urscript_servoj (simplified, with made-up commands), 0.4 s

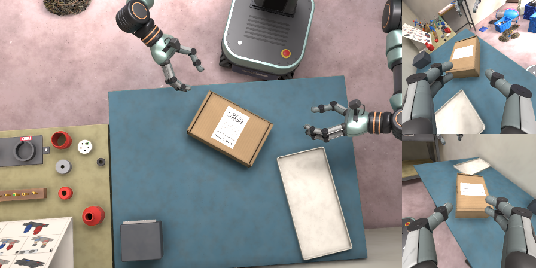R joints 24 28 87 81 -80 14, 608 -229 1045, 38 79 -48, 92 -30 24, 59, tips 0 -39 146, 12 38 146, -12 38 147. L joints 45 12 57 72 -97 -19, 646 136 1051, 8 -88 -47, -89 15 -44, 59, tips 0 39 145, 12 -37 147, -12 -38 146. Torso joints 771. Base. Camera 929 -120 2161, -15 -4 -99, -25 97 0
right: servoj([0.4155, 0.4918, 1.5100, 1.4219, -1.4035, 0.2430])
right: rq_move(135)
right: set_thumb([0.000, -0.039, 0.146])
right: set_index([0.012, 0.038, 0.146])
right: set_middle([-0.012, 0.038, 0.147])
left: servoj([0.7884, 0.2067, 0.9982, 1.2488, -1.6954, -0.3304])
left: rq_move(135)
left: set_thumb([0.000, 0.039, 0.145])
left: set_index([0.012, -0.037, 0.147])
left: set_middle([-0.012, -0.038, 0.146])
set_torso([0.771])
set_base([0.000, 0.000, 0.0000])

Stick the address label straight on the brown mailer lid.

right: servoj([0.4157, 0.4918, 1.5092, 1.4242, -1.4049, 0.2418])
right: rq_move(134)
right: set_index([0.012, 0.038, 0.147])
left: servoj([0.7872, 0.2066, 1.0008, 1.2487, -1.6953, -0.3293])
left: set_index([0.012, -0.038, 0.147])
left: set_middle([-0.012, -0.038, 0.147])
set_base([0.000, 0.000, 0.0001])
